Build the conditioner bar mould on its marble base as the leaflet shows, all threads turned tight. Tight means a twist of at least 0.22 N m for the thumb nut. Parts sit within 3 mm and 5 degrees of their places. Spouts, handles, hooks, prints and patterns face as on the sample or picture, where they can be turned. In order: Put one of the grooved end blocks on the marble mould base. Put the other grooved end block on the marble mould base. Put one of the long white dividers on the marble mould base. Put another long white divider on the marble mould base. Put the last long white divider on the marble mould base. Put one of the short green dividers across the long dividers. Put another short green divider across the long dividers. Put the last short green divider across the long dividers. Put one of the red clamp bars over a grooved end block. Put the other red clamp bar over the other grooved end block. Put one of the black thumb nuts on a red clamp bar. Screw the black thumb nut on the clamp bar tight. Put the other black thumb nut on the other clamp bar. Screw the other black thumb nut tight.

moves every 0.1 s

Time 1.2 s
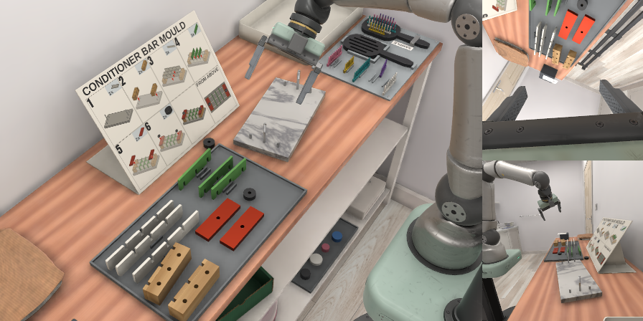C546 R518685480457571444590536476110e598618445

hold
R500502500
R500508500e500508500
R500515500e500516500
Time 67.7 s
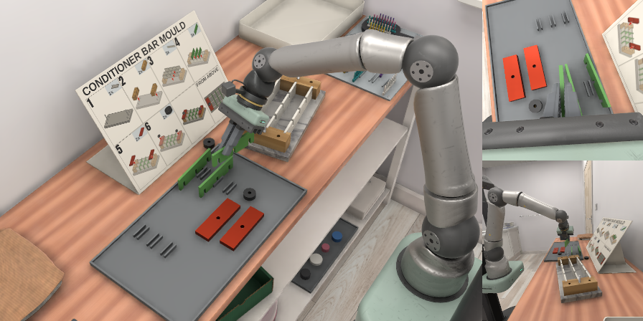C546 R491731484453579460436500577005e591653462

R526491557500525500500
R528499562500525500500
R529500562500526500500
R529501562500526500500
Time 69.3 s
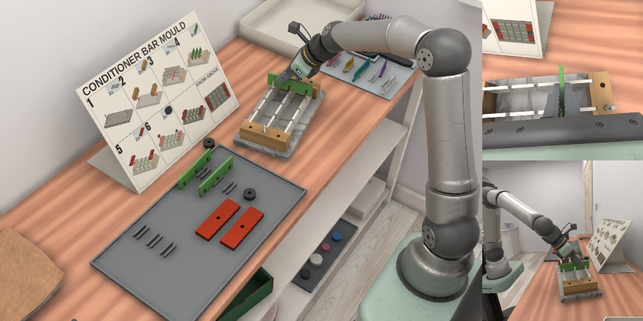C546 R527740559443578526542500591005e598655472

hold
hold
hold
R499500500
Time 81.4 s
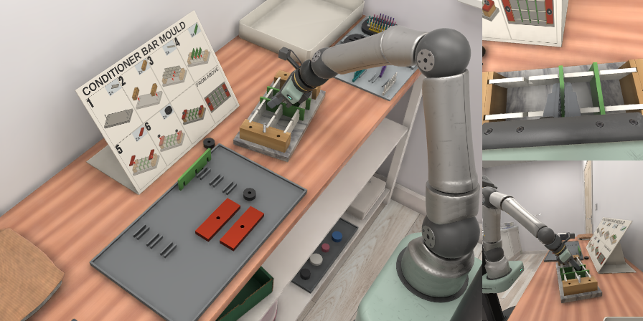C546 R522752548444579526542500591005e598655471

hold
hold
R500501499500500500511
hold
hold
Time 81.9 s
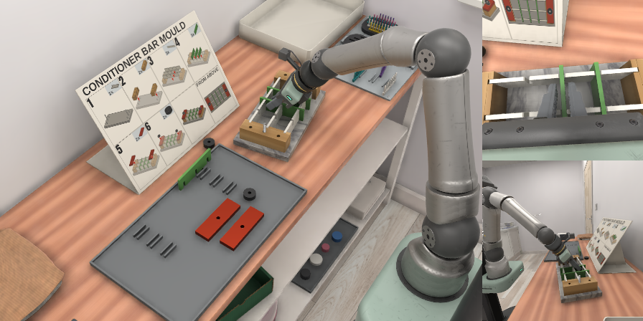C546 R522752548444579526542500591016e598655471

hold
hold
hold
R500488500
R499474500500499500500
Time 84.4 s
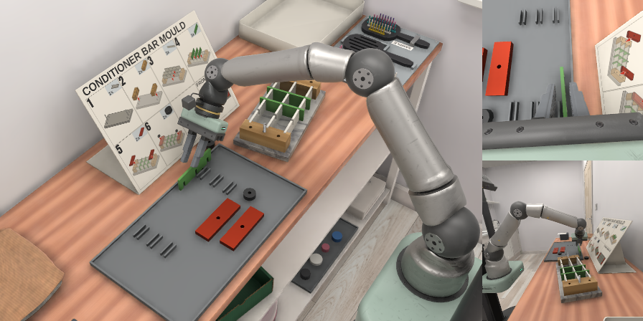C546 R469747485466578448417500555020e568674481

R500500501
R499506499
R498512497
R497514496
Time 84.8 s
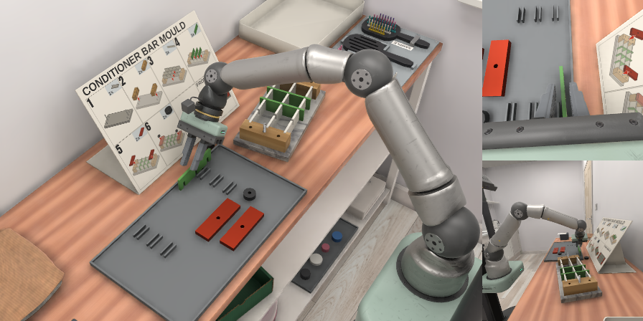C546 R468751485466578448416500555020e567675482

R497514496
R498512496
R498509497
R499505498
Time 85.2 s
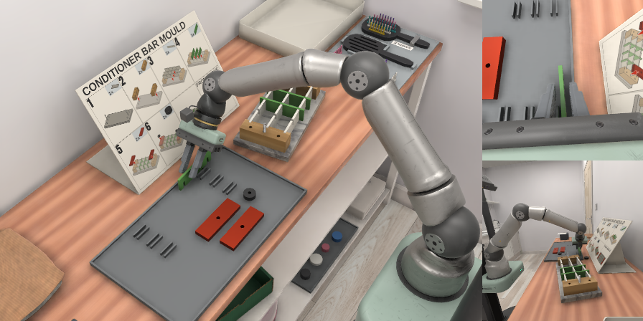C546 R467755483466578448416500555020e565676482

hold
R500500500
R500500500500500500480
R500500500
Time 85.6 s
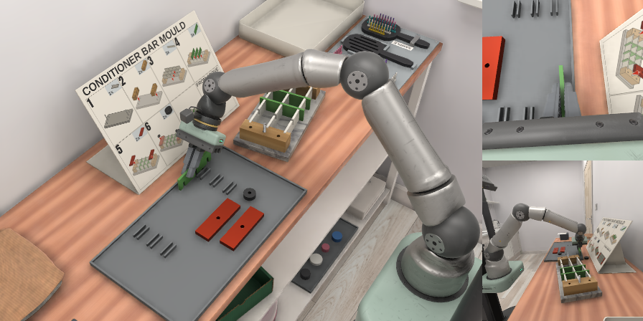C546 R467756483466578448416500555005e565677482

hold
hold
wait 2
R500489500
R500477500
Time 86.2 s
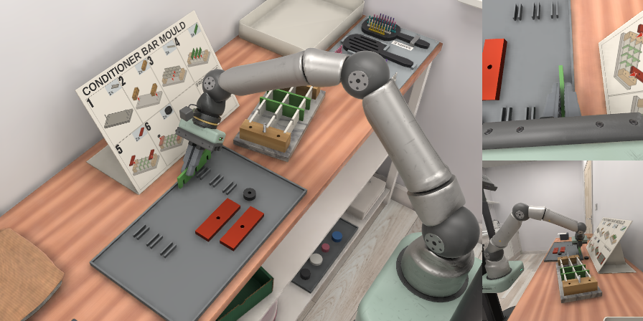C546 R467752483466578448417500555005e566676482

R500465500500502500500
R501458502500505500500
R506455509500514500500
R514458518500523500500
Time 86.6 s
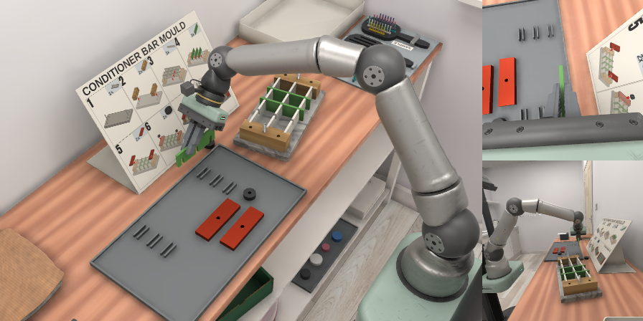C546 R469734486458578454426500567005e571668477

R525472528500527500500
R533488536500527500500
R537497540500527500500
R538499540500527500500
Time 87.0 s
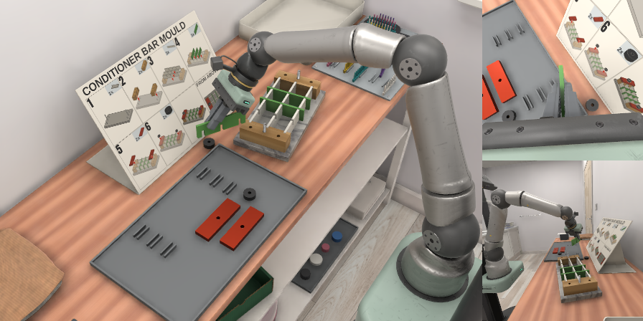C546 R481729500444578472456500590005e586657468

R539500541500527500500
R539500541500527500500
R539500540500527499500
R539500541500527499500
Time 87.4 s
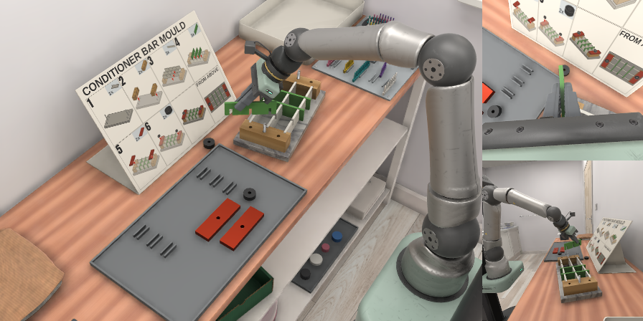C546 R499729518437578497496500600005e596651460

R539501541500527500500
R537504537500526500500
R529514528500522499500
R519524519500517499500
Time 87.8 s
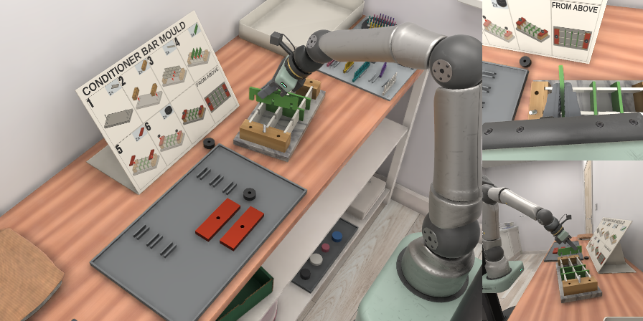C546 R514732534441578521534501594005e600649456

R509525510501510500500
R503520503
R500511500
hold
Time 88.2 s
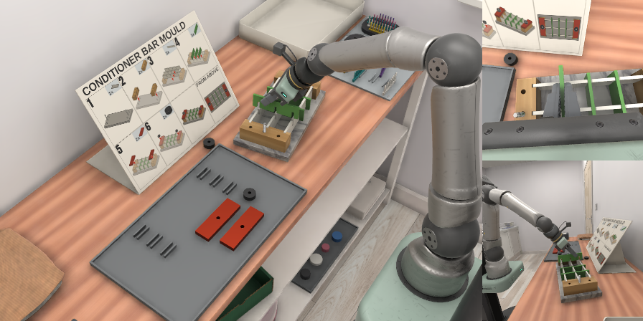C546 R517740536443578527542500591005e599650459

hold
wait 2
R500501499
R499502499
R499503500
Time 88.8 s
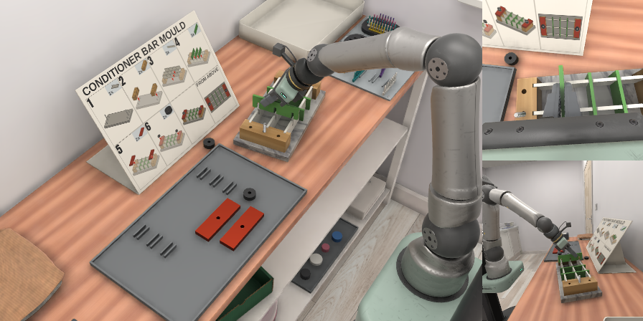C546 R516741536443578526542500591005e599650459

R500504500
R501505500
R500506500
R500506500
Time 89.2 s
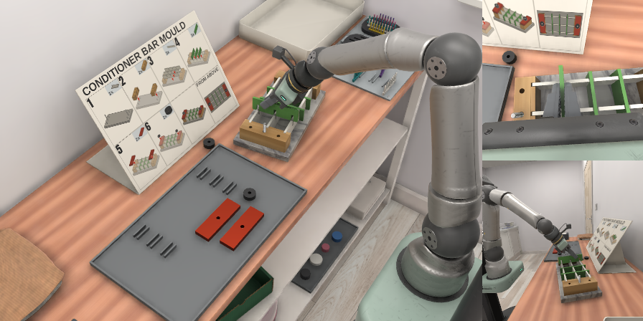C546 R516743536443578526542500591005e598650460

R500506500
R500506500
R500505500
R500505500
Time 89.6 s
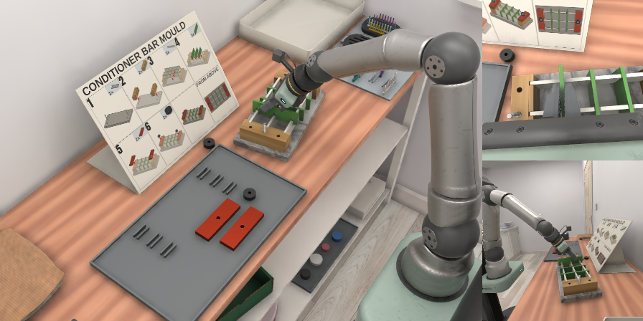C546 R516745536443578526542500591005e598651461

R500505500
R500506500
R501506500
R500506500
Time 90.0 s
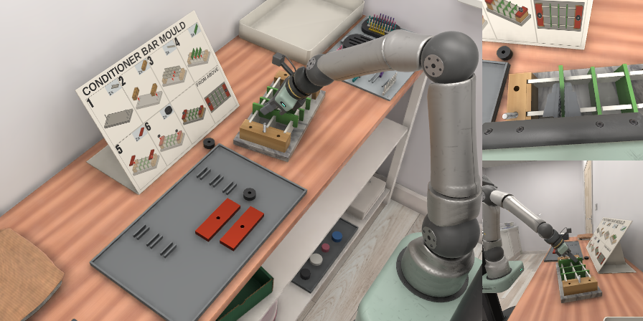C546 R516748536443578526542500591005e598652463

R500505500
R500505500
R500505499
R500506499
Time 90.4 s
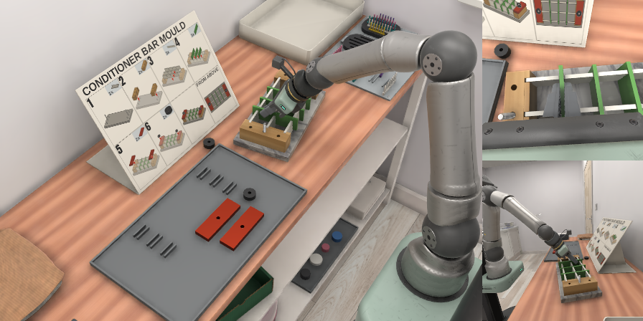C546 R516750536443578526542500591005e598652464

R500506500
R500505501
R500503500
hold
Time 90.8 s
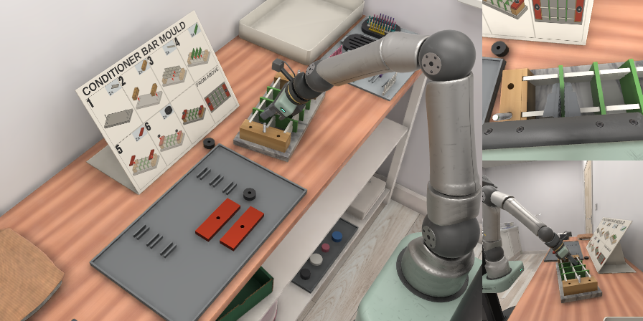C546 R516752536443578526542500591005e598653466

R500500500
hold
R500500500500500500511
hold
hold
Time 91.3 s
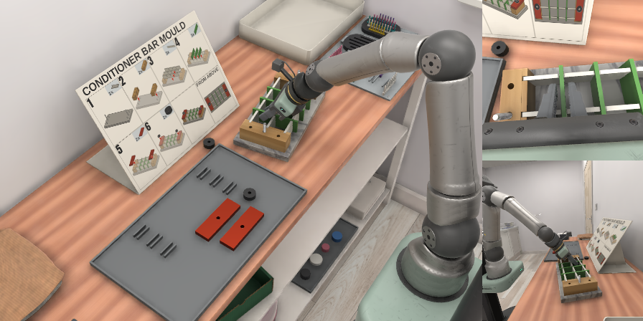C546 R516752536443578526542500591016e598653466

hold
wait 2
R500489500
R500477499500499500500
R499465496500494500500
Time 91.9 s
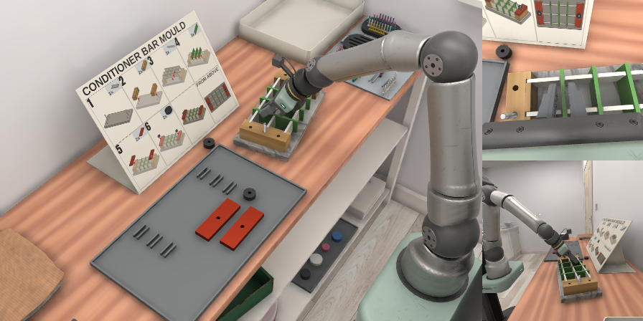C546 R516747536443578526541500591016e598651463

R497460489500488500500
R495467470500482499500
R492479451500478499500
R491491441499476500500
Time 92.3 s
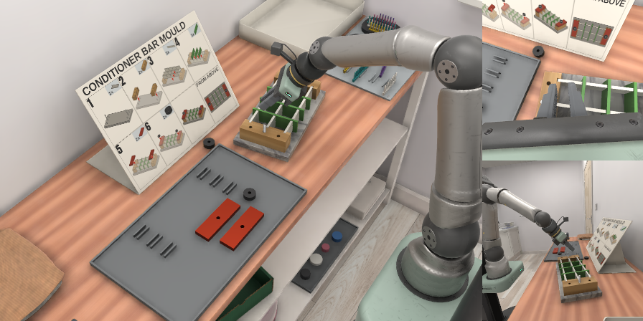C546 R514733523439578511517499599016e602648453

R491499439499476500500
R491502438500476500500
R491502437500476500538
R491502437499475500500
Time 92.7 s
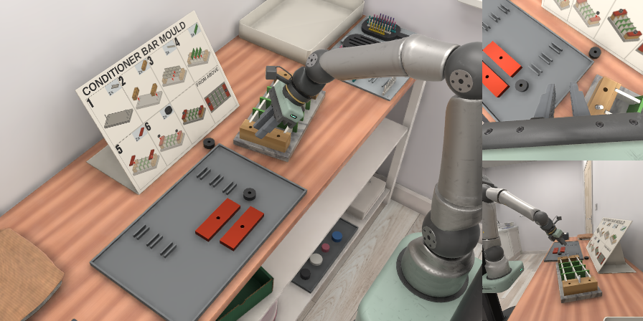C546 R510733496439578488481499598037e603646446

R492502438499475500500
R492502439500476500500
R492505440500476499500
R492513442500476499500
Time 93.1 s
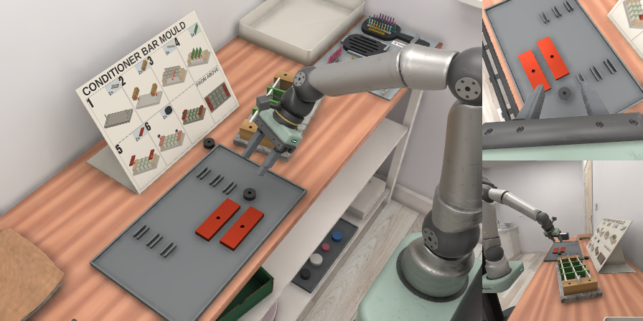C546 R507735468448579467446500584054e603646442

R492522447500477500500
R492529459500479500500
R493533472500482500500
R494529484500488500500
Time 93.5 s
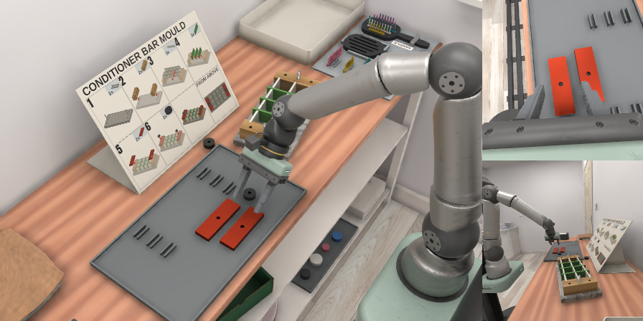C546 R504747450461579452422500563054e595648450

R496521491500494500500
R498511497500498500500
hold
R500500500
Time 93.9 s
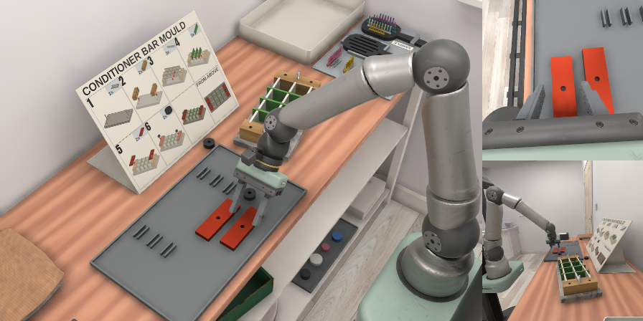C546 R503752447464579450419500558054e591650455

hold
R500501500
R499505499
R498510498
R497512497
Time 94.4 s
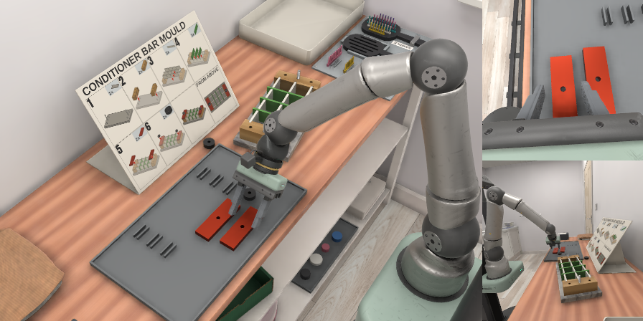C546 R502755447464579450419500558054e590651456

R497513496
R497511496
R498508497
R500505499
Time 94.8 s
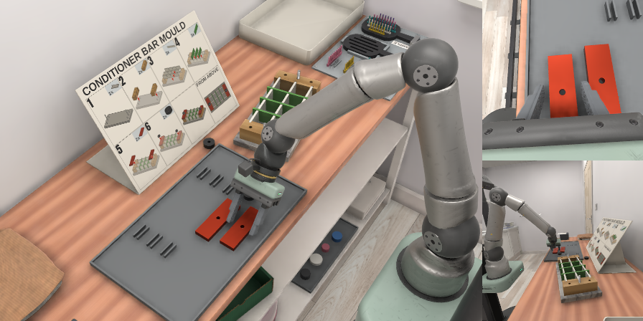C546 R501759445464579450419500558054e587653459

hold
R500500500
R500500500500500500460
R500500500500500500460
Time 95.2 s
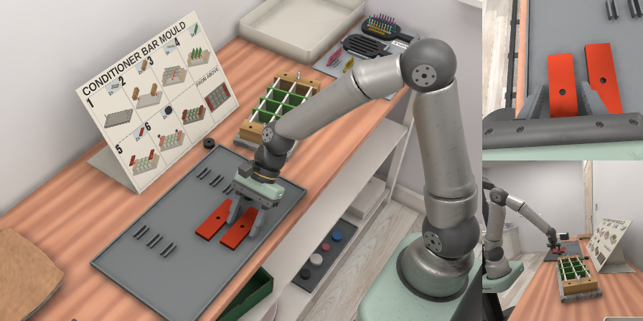C546 R501760445464579450419500558043e587653459

R500500500500500500460
R500500500500500500490
R500500500500500500490
R500500500500500500490
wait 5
R500489500
R500477500
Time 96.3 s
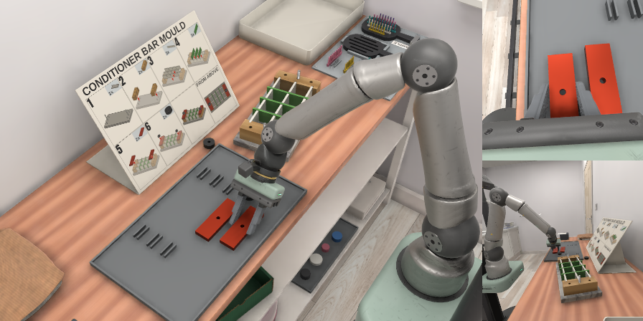C546 R501758445464579450419500558039e588652458

R500465500500504500500
R499457504499509500500
R503453515499513500500
R508456531500516500500
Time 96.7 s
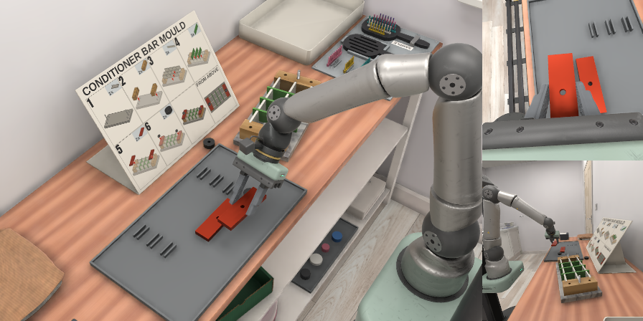C546 R501741448458579455427500568039e597647446

R513472546500518500500
R517489556500518500500
R519498561500517500500
R519499561500517500500
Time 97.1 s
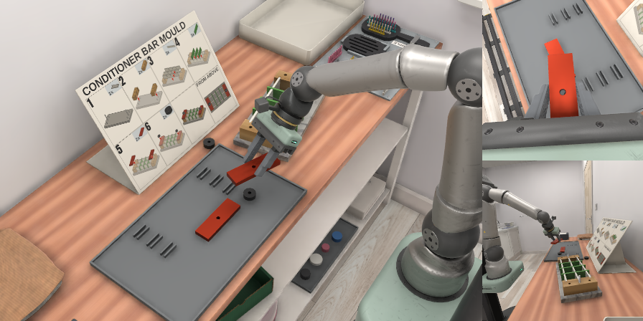C546 R507733468449579466445500583039e603645442

R519500562500518500500
R520500562500518500500
R520499562500518500500
R519499562501518500500
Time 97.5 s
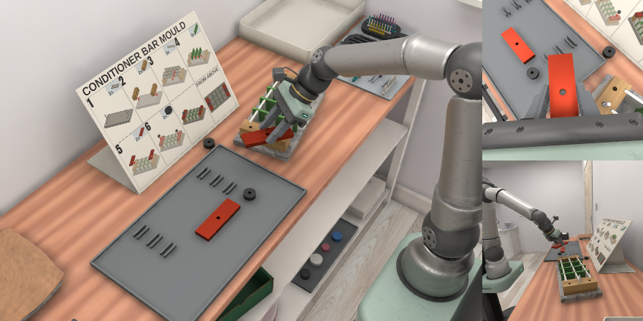C546 R517733499441579483472501596039e604646447

R520499562501518500500
R520499561500518500500
R520500562500518500500
R520500561500517500500
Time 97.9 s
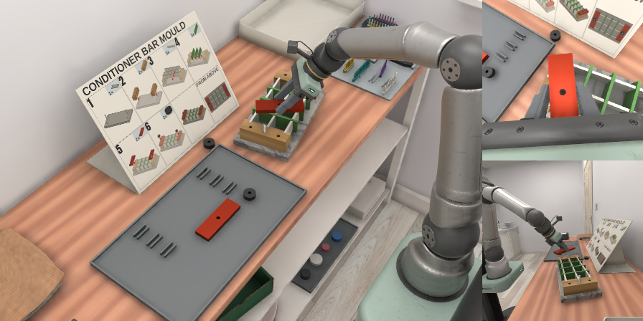C546 R525732527439579499500500600039e604648456

R521499561500518500500
R521498562501518500500
R521499561501517500500
R520500558500517500500
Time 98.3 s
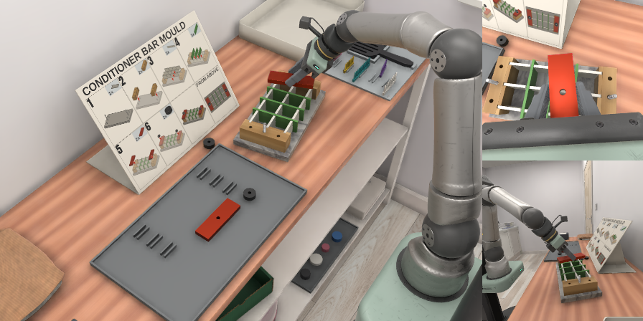C546 R535732554441579516526500597039e602653467

R517502551500515500500
R514506541501511500500
R509511525501506500500
R504513512
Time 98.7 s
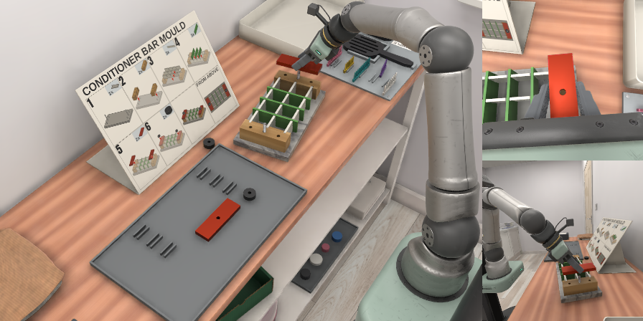C546 R541735572445579525542500591039e601658477

R501508503
R500503500
hold
hold
hold
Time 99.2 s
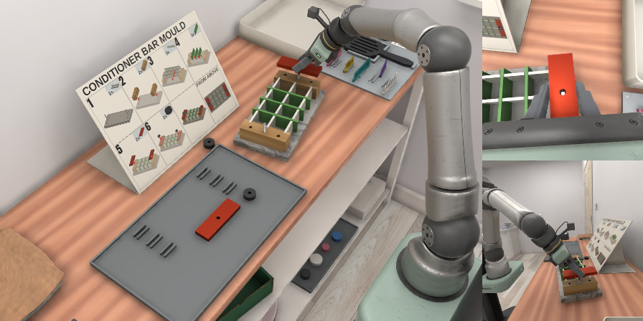C546 R541737573445579526542500591039e601658478

R500501500
R500503500
R500504500
R500504499
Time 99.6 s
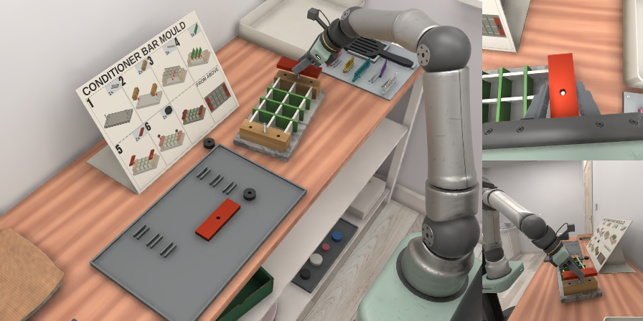C546 R541739573445579526542500591039e601659478

R500505499
R500505500
R500505500
R500505500
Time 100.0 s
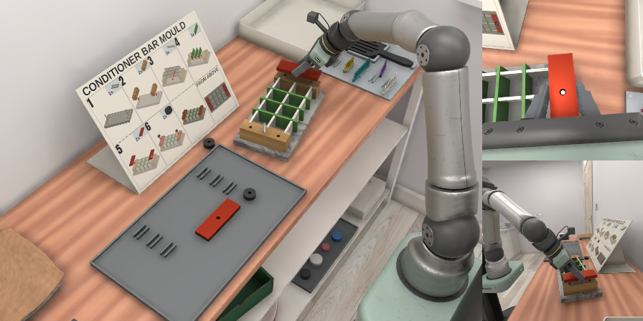C546 R541741573445579526542500591039e601659479

R500505500
R500505500
R500505500
R500505500
